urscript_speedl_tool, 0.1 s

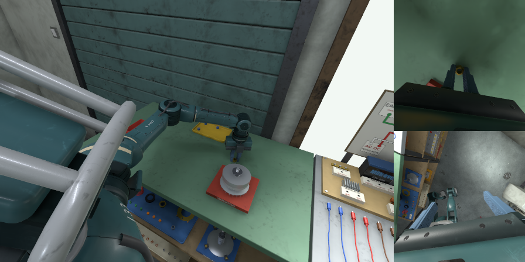R 207 311 -128, 0 100 0, 17 0 -98, 110. L 207 617 649, 0 100 0, 100 0 0, 18. Base. Camera 633, 3 58 81, 100 -4 0

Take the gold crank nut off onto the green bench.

speedl(in_tool([0.000, 0.000, 0.000, 0.00, 0.00, 0.00]), a=5) # right
rq_move(0) # right
speedl(in_tool([0.001, -0.001, 0.004, 0.00, 0.00, 0.00]), a=5) # left
rq_move(255) # left
set_base([0.000, 0.000, 0.00])
